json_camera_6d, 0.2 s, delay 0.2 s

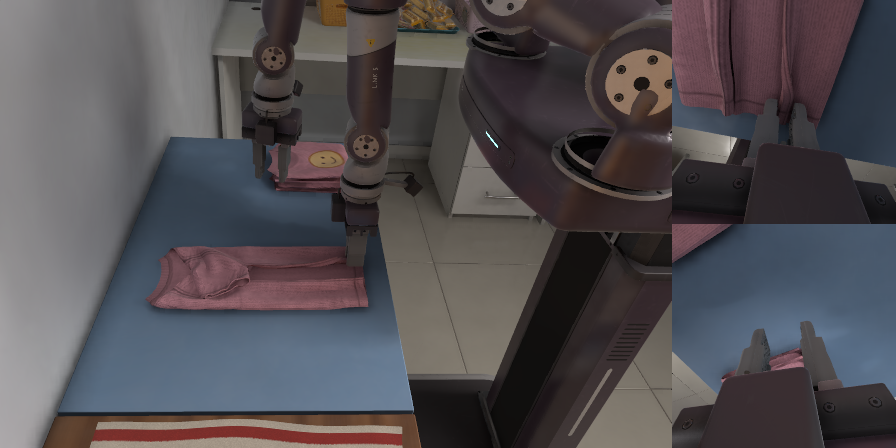R -118 -97 961, -9 79 60, -98 -18 9, 33. L 32 53 905, -6 82 57, -7 -57 82, 15. Base. Camera 1391, 7 -79 -60
{"right": {"position": [-0.118, -0.097, 0.961], "rotation": [-0.178, 0.581, -0.794, -0.980, -0.175, 0.092], "gripper": 0.033}, "left": {"position": [0.032, 0.053, 0.905], "rotation": [-0.996, -0.011, -0.093, -0.070, -0.569, 0.819], "gripper": 0.015}, "base": [0.000, 0.000, 0.000]}

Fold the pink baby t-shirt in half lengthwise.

{"right": {"position": [-0.106, -0.100, 0.966], "rotation": [-0.118, 0.588, -0.800, -0.989, -0.139, 0.044], "gripper": 0.030}, "left": {"position": [0.033, 0.045, 0.893], "rotation": [-0.996, -0.011, -0.093, -0.070, -0.570, 0.818], "gripper": 0.015}, "base": [0.000, 0.000, 0.000]}
